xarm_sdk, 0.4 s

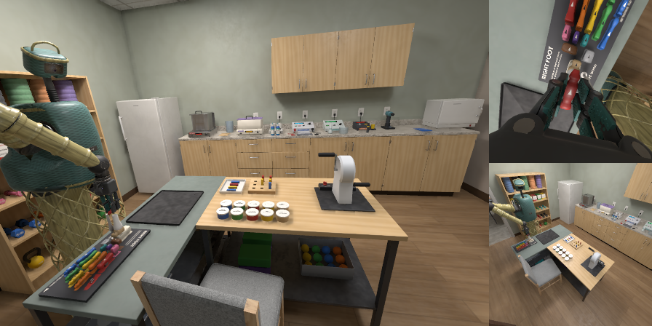R 492 -271 200, 1 1 -100, -100 -3 -1, 21. Base. Camera 1313 -1060 712, -16 93 -33, 99 15 -6
arm.set_servo_cartesian([491.5, -270.8, 200.5, -179.6, 0.4, -88.2])
arm.set_gripper_position(156)
base.move(0.0, 0.0, 0.0)

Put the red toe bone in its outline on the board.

arm.set_servo_cartesian([515.9, -371.1, 200.1, -179.7, -0.3, -87.0])
arm.set_gripper_position(66)
base.move(0.0, 0.1, 0.0)
